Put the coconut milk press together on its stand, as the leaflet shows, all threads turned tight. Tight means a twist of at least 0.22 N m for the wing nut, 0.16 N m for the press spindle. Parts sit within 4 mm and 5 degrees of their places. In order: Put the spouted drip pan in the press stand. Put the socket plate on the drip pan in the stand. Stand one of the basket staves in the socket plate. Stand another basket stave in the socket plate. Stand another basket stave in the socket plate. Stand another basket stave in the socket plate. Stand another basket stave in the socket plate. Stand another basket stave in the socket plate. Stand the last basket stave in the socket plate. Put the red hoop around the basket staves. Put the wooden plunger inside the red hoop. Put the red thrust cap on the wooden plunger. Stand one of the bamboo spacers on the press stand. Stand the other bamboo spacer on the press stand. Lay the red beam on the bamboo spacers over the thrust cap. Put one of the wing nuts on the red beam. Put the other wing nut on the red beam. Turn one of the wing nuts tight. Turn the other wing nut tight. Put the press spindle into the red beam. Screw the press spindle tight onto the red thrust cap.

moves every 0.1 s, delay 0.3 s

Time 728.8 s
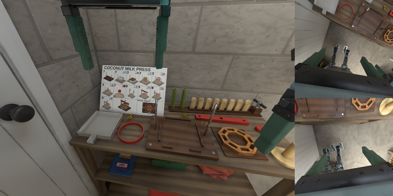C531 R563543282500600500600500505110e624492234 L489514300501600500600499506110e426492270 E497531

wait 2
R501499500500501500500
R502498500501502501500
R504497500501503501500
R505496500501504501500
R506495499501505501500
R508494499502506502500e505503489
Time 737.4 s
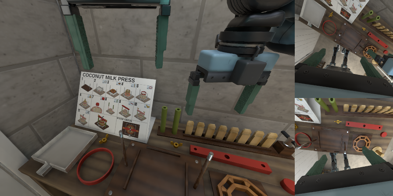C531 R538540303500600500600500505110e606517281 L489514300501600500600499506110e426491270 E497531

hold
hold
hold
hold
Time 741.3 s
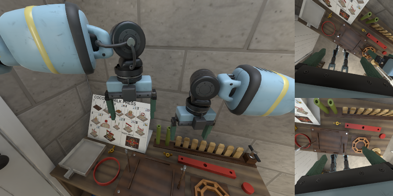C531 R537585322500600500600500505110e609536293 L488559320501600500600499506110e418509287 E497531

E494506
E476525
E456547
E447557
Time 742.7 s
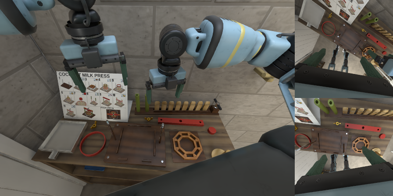C545 R515580330500600500596500527110e592531318 L468554317501600500596499528110e407504269 E484545

R527532496500492500460 L468526496501488503460
R532544495500490500460 L461536496501486504460
R534548494500489500473 L458540495501485504460
R535549493500489500500 L457541495502484504460e473513487
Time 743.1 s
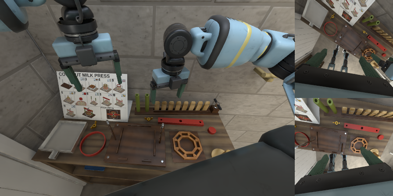C545 R521583330500600500594500533086e599534316 L461555316499600501593501536087e401505267 E484545

R535548493500489501500 L457541495502484504500e475512486
R535548494500489501500e528517478 L457540495502484504500e477514487
R535549494500489500500e524515479 L457541495502484504500e478517487
R534548495500489500500 L457540495502484504500e480516487
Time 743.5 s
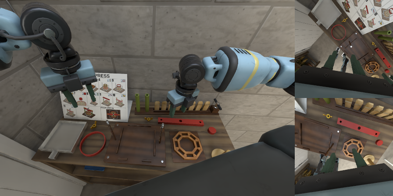C545 R536605327500600500588500548052e613545308 L443573314493600502582505557030e389511261 E484545

R534549494500490500500 L457542495502484504500
R532546495501490500500 L458541495503485504500
R529545495500491500500 L457542495503485504500
R518536497500495500500 L457540496504484504500
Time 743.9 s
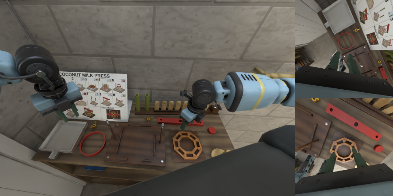C545 R551627325499600500578501562052e623552299 L424592312486599502565507576026e380519256 E484545

R508526499501498500500 L457540495504484504500
R501514500 L457541495504485504500e486527488
R500504500500500500500 L458541495504485504500e487527488
L458541495504485504500e489531489
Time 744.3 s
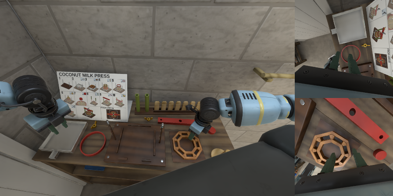C545 R561644324500600500571501570052e625556295 L405610310480598503545506589026e372529250 E484545

L459540496504485504500e491531489
L461540496504485504500
L465538496504487503500
L478532498502493502500
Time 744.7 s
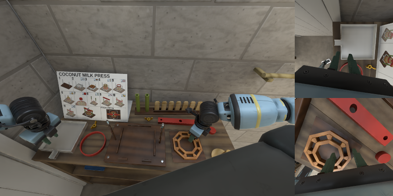C545 R562646324500600500571500570052e625557295 L386628307473596503523503597026e368542245 E484545

L491524499501497501500
L499513500
hold
hold
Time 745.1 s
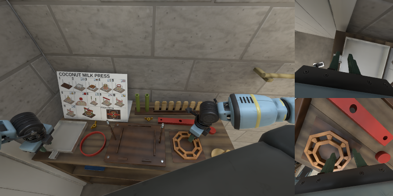C545 R562646324500600500571500570052e625557295 L374643306469595502507500600026e368549245 E484545

L500500500
L500501500
L498507500
L497512499
L498515499
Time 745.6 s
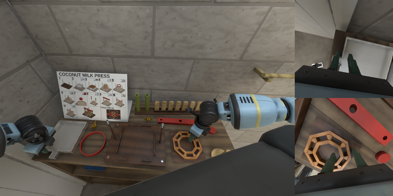C545 R562646324500600500571500570052e625557295 L374646306469595502506500600026e368550245 E484545

L499514500
L500510500
hold
hold
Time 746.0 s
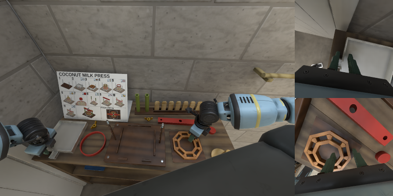C545 R562646324500600500571500570052e625557295 L373651305469595502506500600026e369553247 E484545

L500499500501500500474
hold
L500500500
hold
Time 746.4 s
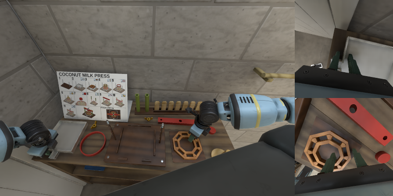C545 R562646324500600500571500570052e625557295 L373653305469595502506500600023e369554247 E484545

hold
hold
L500493500
L500483500
L500469502e495482493
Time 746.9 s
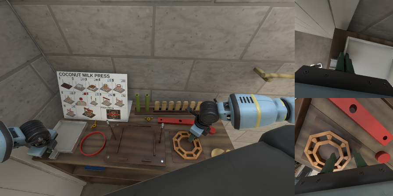C545 R562646324500600500571500570052e625557295 L373652305469595503506499600004e369554247 E484545

L500457501
L500447500
L501442500500499499500
L504439500
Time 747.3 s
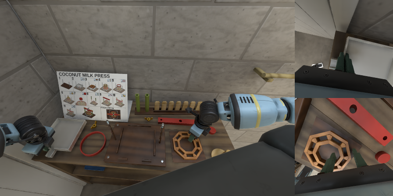C545 R562646324500600500571500570052e625557295 L373640305469595502507500600004e367547243 E484545

L510440500e497475488
L523446499e501477496
L537454497e505479504
L549468496e508484512
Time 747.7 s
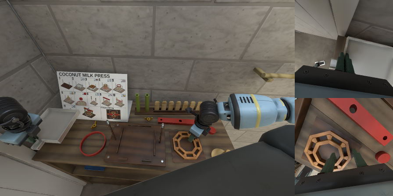C545 R562646324500600500571500570052e625557295 L375615305470595501506500600004e365537237 E484545

R500500500 L556479496501500500500e512487520
L560487495e516488526
L560489495e520488529
L561491494e524489532
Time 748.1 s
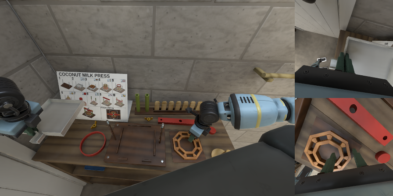C545 R562646323500600500571500570052e626557295 L395600303469595501506500600004e368529242 E484545

L560492494e526490532
L561491495e532490534
L560491495501500500500e536490534
L560491495e540491533
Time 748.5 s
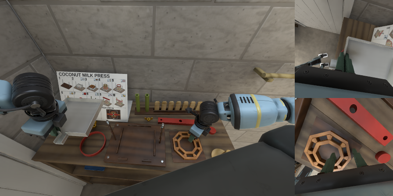C545 R562646323500600500571500570052e625557295 L421596301469595501506500600004e378524256 E484545

L560491495e542491530
L560491495e544492527
L560495495e548496526
L556507496e548504524
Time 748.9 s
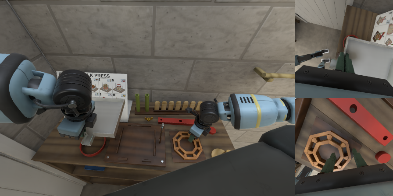C545 R562646324500600500571500570052e625557295 L447593299469595501506501600004e396520271 E484545

L551522496e545512522
L535539497e534522518
L518552499e522530514
L506558500
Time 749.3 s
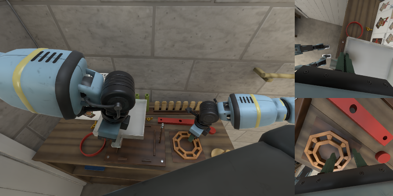C545 R562647324500600500571500570052e625557295 L472596297469595501506501600004e417522282 E484545

L501560500
L499558501
L499553501
L499542500501501500500
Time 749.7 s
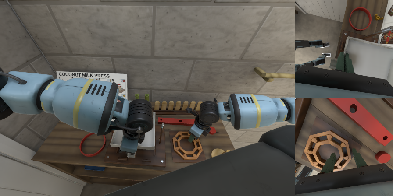C545 R562646323500600500571500570052e626557295 L477620296469595501506501600004e425536287 E484545

L500528500
L500513500
L500503500
hold
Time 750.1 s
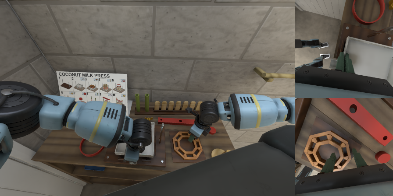C545 R562646324500600500571500570052e625557295 L477640296469595501507501600004e428549288 E484545

L500499500502500499500
hold
hold
hold
R500502500 L500500501
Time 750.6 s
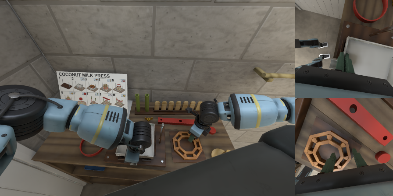C545 R562646324500600500571500570052e625557295 L477640296469595502506500600004e428549288 E484545

R500505501500500499500
R500506501 L500501501502500500500
R500505501501501499500 L500501501
R500505501 L500501500
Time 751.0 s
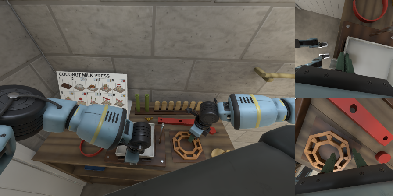C545 R562647324500600500571500570052e625557295 L477641296469595502506500600004e428550288 E484545

R500506501 L500501500
R500506500 L500501500
R500506500 L500501500
R500505500 L500501501
